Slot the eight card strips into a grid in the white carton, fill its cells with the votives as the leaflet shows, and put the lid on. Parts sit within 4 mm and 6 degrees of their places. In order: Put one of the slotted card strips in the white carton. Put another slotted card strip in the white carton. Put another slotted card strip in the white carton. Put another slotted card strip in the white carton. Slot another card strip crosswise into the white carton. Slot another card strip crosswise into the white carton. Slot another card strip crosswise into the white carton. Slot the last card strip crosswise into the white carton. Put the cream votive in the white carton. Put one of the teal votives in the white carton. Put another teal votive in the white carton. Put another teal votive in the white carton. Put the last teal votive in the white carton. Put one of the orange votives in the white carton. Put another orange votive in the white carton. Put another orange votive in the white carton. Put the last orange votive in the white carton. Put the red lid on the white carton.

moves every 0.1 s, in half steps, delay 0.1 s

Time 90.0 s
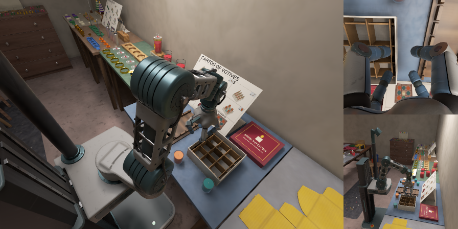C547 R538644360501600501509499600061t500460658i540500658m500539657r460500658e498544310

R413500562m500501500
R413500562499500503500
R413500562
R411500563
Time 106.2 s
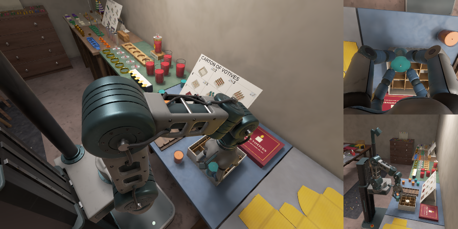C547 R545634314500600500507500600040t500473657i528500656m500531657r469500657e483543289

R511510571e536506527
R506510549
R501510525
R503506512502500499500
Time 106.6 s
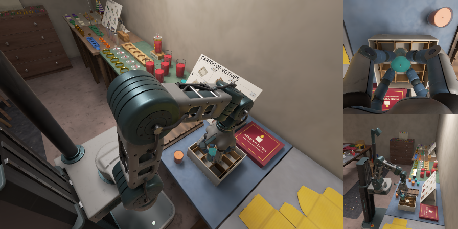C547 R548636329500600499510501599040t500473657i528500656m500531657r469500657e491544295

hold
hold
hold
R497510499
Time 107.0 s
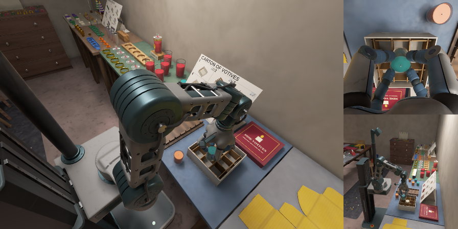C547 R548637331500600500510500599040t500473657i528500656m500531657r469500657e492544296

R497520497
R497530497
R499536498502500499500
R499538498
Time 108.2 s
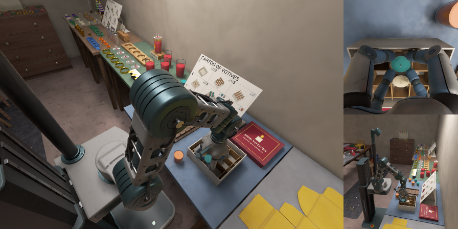C547 R548655330500600501510499599040t500473657i528500656m500531657r469500657e499546300

hold
Rt500508497i488501495m499487495r513501495
Rt500503499i496500498m500495498r505500498
Rt500499500i501500500m500501500r499500500
R500498500t500497500i503500500m500503500r497500500
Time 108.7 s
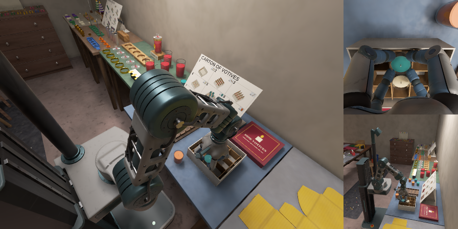C547 R548655330501600501510499599040t500472657i528500657m500531657r469500657e499546300

Rt500495500i504500500m500504500r496500500
hold
Rt500497500i503500500m500501500r499500500
Rt500498500i503500500
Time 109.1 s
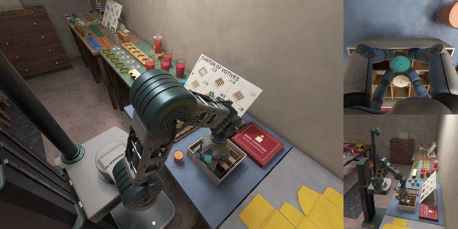C547 R548654330501600501510499599050t500467657i532500657m500535657r465500657e498546300

Rt500498500
R500498500
R500494500t500498501i502500501
R500490500r499500500
R500486500
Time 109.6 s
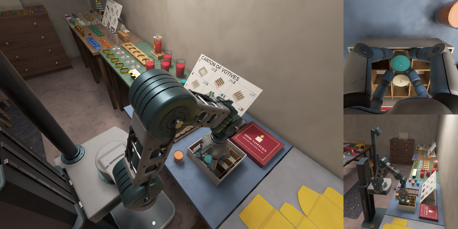C547 R548654330501600501510499599052t500464657i535500657m500535657r465500657e498546299

R500480500m500501500
R499472503
R493462514
R485458527
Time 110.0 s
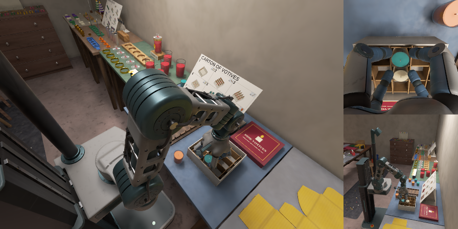C547 R548649330501600501511499599053t500464658i536500658m500536657r464500657e496545298

R472470554
R459488576
R452500592499500503500
R450500597
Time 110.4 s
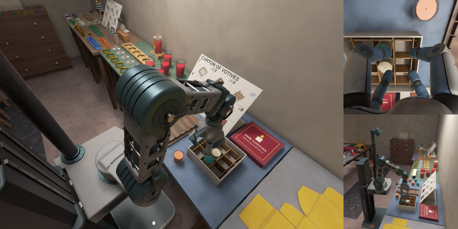C547 R541644343501600500511499599054t500464658i536500658m500536657r464500657e493544300

R450500597
R450500597
R450500597
R448500598
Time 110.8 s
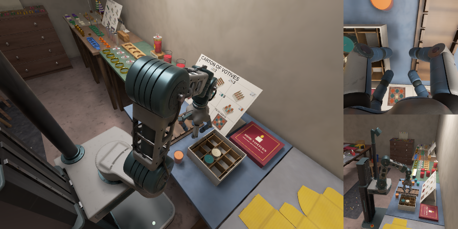C547 R531644364500600500511500599054t500464658i536500658m500536657r464500657e496544310

R448500598
R450500597e507512562
R450500597e504516565
R449500595
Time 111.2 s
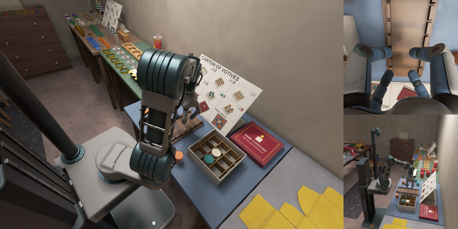C547 R521644385500600500511500599054t500464658i536500658m500536657r464500657e498545323

R448500598
R450502597
R450500597
R450500597
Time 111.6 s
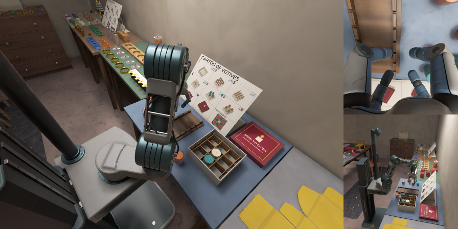C547 R510644406500600500511500599054t500464658i536500658m500536657r464500657e498549339

R450500597
R450500597
R450500597e482532580
R449502595
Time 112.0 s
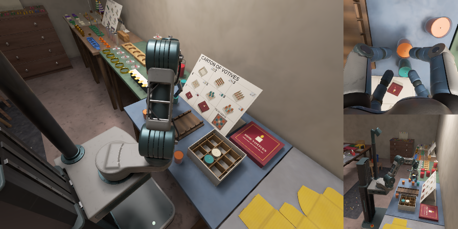C547 R500644427500600500511500599054t500464658i536500658m500536657r464500657e496553357

R451502588
R457504581
R470506559
R483508534
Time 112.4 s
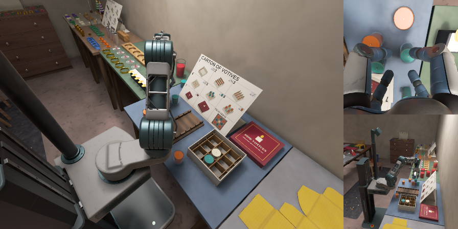C547 R491644445500600499511501599054t500464658i536500658m500536657r464500657e492560374

R493506516
hold
hold
hold
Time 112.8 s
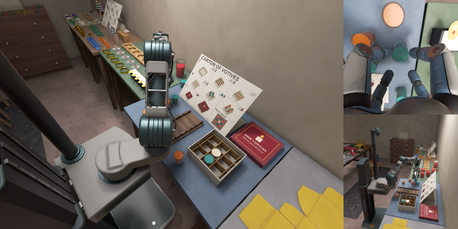C547 R489645449500600500511500599054t500464658i536500658m500536657r464500657e491562379

hold
R499510498t500496500i505500500m500504500r496500500
R501524497
R502536499
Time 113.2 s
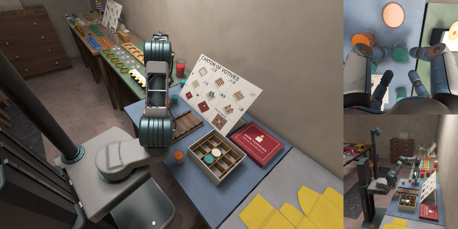C547 R489647448500600500510500599058t500462658i538500658m500538657r462500657e491562379

R502542499
R500538500r499500500
R500528500
R500514500
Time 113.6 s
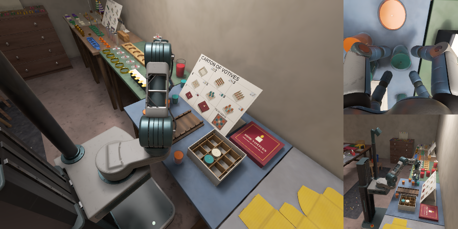C547 R489655448500600500511500599061t500460658i541500658m500540657r460500657e491565380

hold
hold
Rt500507500i494500500m500494500r506500500
R500500500t500513500i488500500m500488500r512500500
Ri488500500r512500500
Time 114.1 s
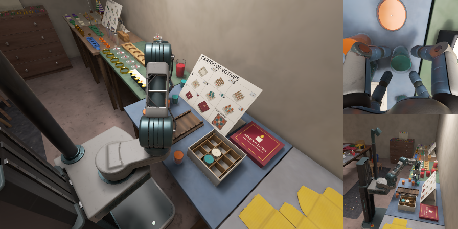C547 R489656448500600500511500599059t500462658i540500658m500539657r461500657e491565381

Rt500504498i494500498m500494498r506500498
Rt500507497i489500496m500489496r510500496
Rt500511495i483500493m500483493r516500493
R500496500t500511495i483500493m500483493
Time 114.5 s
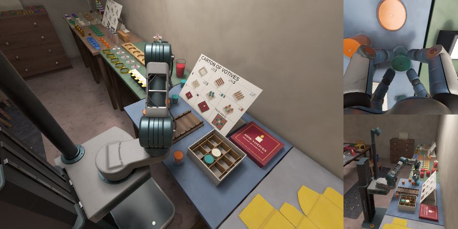C547 R489656448500600500511500599042t500470657i531500657m500531657r470500657e491565381

R500486500
R500472500t500510496
R500446500
R502426499
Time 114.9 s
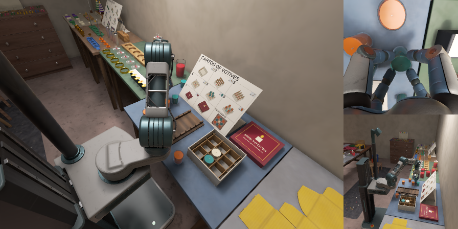C547 R489653448500600500511500599040t500471656i530500657m500530657r471500657e491564380

R504420494e503482480
R509428484
R523450461
R540474439
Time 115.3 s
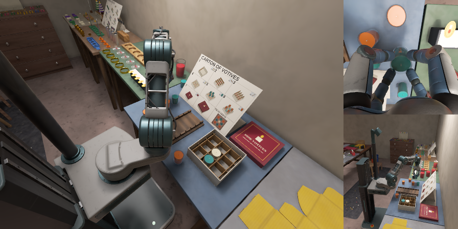C547 R490638447500600501510499599040t500471656i530500657m500530657r471500657e491560375

R553492421
R557498411
R558498408
R558498408
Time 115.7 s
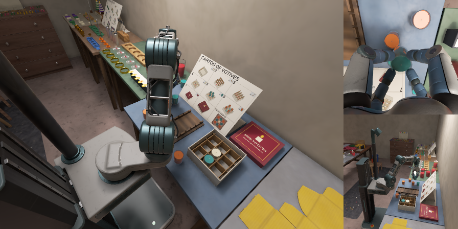C547 R500635431500600501511499599040t500471656i530500657m500530657r471500657e495554360

R558500408
R558500408
R558498408
R558498408
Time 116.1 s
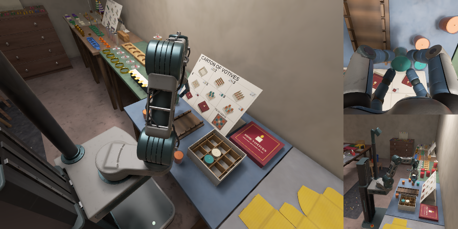C547 R512635412500600501510499599040t500471656i530500657m500530657r471500657e499549343

R558498408
R558498408
R560500407
R560500407
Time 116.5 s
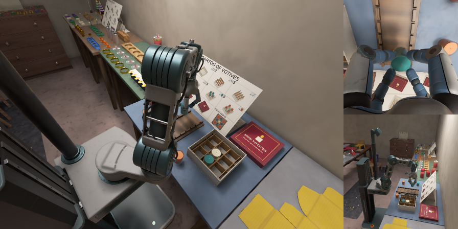C547 R524634392500600501510499599040t500471656i530500657m500530657r471500657e500546327

R558498408
R558498408
R558500408
R559500410
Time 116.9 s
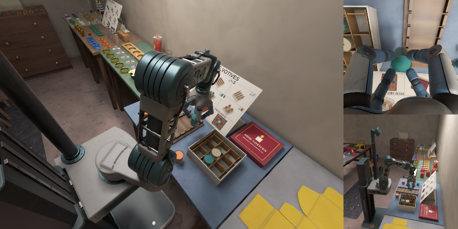C547 R536634372500600501510499599040t500471656i530500657m500530657r471500657e499544315

R555504416e502504463
R548510425e505506468
R534512446
R521510470
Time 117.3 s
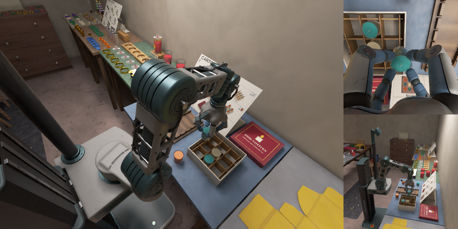C547 R547636353499600501510500599040t500471656i530500657m500530657r471500657e499545307

R507506486
hold
hold
R501500502t500509497i484499493m499483492
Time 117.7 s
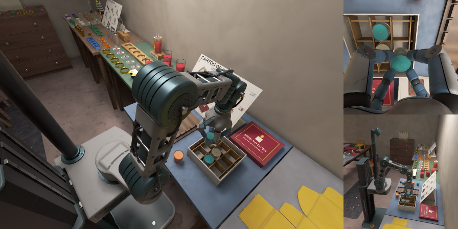C547 R550637349500600500510500599040t500471656i530500657m500530657r471500657e499545305

R501502502
R501510502
R501522502497502499500
R501530502
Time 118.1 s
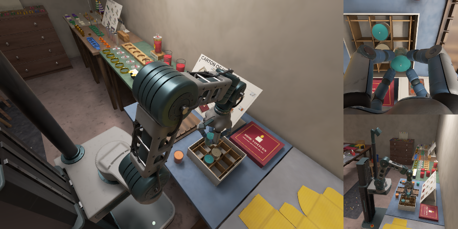C547 R550638349500600500511500599040t500471657i529500657m500529656r471500657e500545306

R500536500
R500538500
R500538500i484499493m499484493r515499493
R500540500
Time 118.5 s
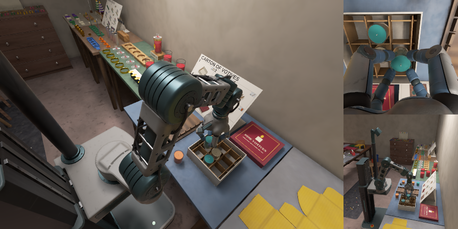C547 R550646349500600499511501599040t500471657i529500657m500529656r471500657e502546308

R500538500i484499493m499484493r515499493
R499530498i484499493m499484493r515499494
R499522498i484499493m499484493r515499494
Ri484499493m499484493r515499494
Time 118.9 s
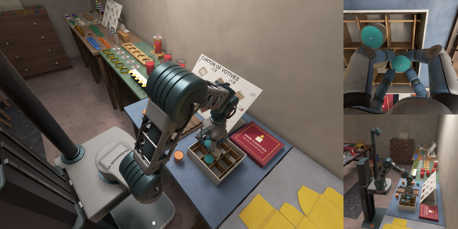C547 R550654349500600499511501599040t500471657i529500657m500530656r471500656e505548311

R500502500i484499493m499484493r515499494
Ri484499493m499484493r515499494
Ri484498493m499484493r515498494
R500500500t500507498i488499495m499487495r511499496
Rt500502500i496500499m500496499r504500499
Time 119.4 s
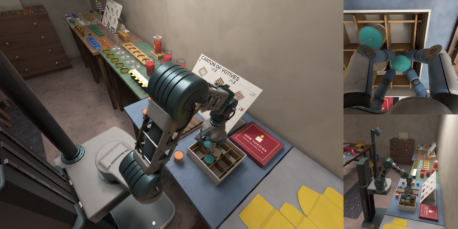C547 R550655349500600499511501599040t500471657i530500657m500530656r471500656e506548311

Rt500499500i501500500m500501500r499500500
Rt500497500i503500500m500503500r497500500
Rt500497500i503500500m500503500r497500500
hold
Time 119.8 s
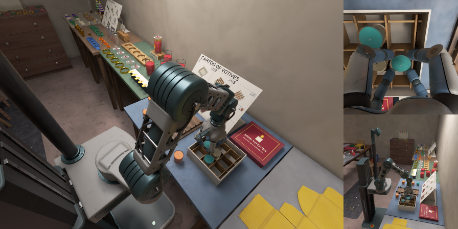C547 R550655349500600499511501599045t500468657i532500657m500532657r468500657e506548311

Rt500498500i502500500
Rt500498500i502500500m500502500r498500500
R500498500t500498500
R500496500r498500500
R500494500t500499500i501500500
R500490500
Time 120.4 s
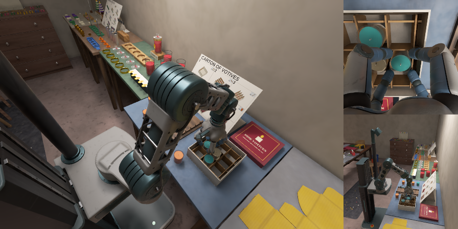C547 R550655349500600499511501599051t500465657i535500657m500535657r465500657e505548311

R500486500
R500480500
R499472503
R493462514m500501500
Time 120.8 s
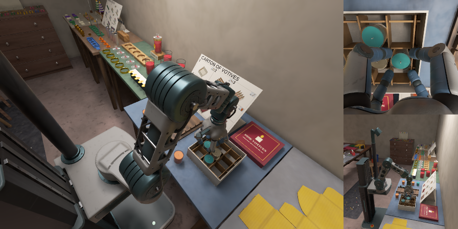C547 R550652349500600499511501599052t500464657i536500657m500535657r465500657e504547310

R486458529500498500500
R473470556
R462488577500498500500
R453498594500496500500
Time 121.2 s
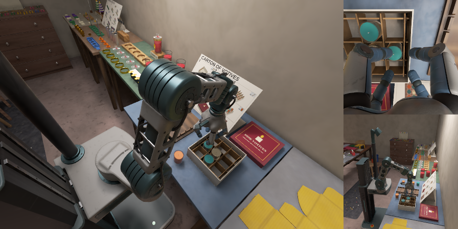C547 R547644355501600499511500599053t500464657i536500657m500536657r465500657e502546311

R450500597
R449500600501498502500
R449500600501496502500
R449502600e503516561
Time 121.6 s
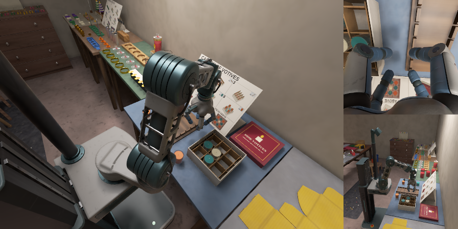C547 R538644376500600499509501600053t500464657i536500657m500536657r465500657e503546322

R451500599500498500500
R450500597502496499500
R451500599
R451500599
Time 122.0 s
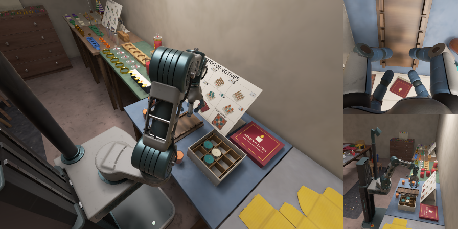C547 R527644397500600499506501600053t500464657i536500657m500536657r465500657e503550336

R451500599500498500500
R449502600500496500500
R451502599502496499500
R454502591
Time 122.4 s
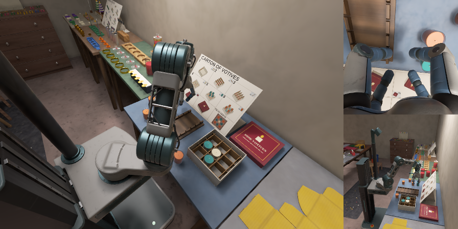C547 R517644419500600499504501600053t500464657i536500657m500536657r465500657e502554354

R459502581502498499500
R470506559
R481508538
R491506516
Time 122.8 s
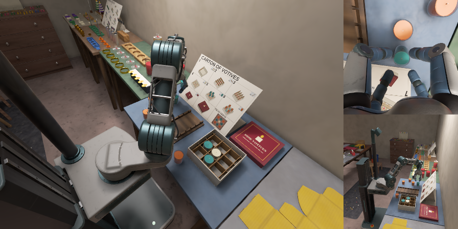C547 R509645436501600499503501600053t500464657i536500657m500536657r465500657e499558368

hold
hold
hold
R508508499501498502500t500495500i505500500m500505500r495500500e508510499
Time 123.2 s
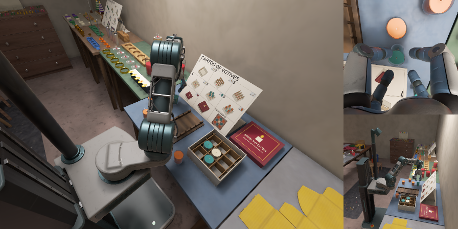C547 R508646438501600499503501600053t500464657i536500657m500536657r465500657e498559370

R516520496
R519534495
R514542497
R508538499
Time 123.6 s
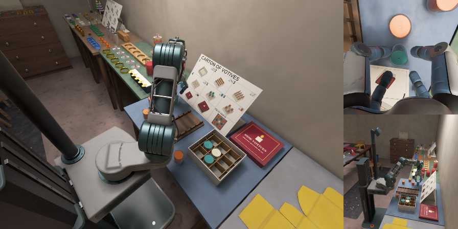C547 R510649437500600500502500600062t500460657i540500657m500540657r460500657e500561370

R504528499
R502514499
hold
hold
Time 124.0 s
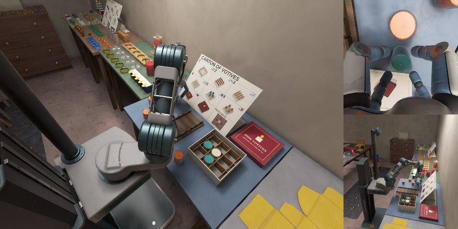C547 R512656437500600500502500600063t500459657i541500657m500541657r460500657e501563371

hold
Rt500512500i489500500m500489500r511500500
hold
Rt500510500i489500500m500489500r511500500
Rt500501500i495500500m500496500r504500500
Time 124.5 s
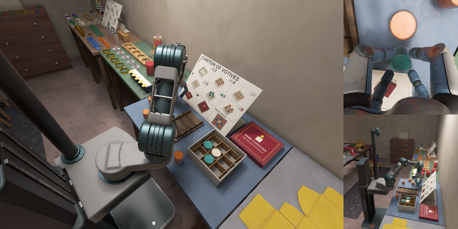C547 R512656437500600500502500600046t500468658i533500657m500534657r467500657e501563371

Rt500502499i497500499
Rt500507497i490500496m500492497r508500497
Rt500512496i484500493m500485494r515500494
Rt500512495i482500492m500482492r517500492
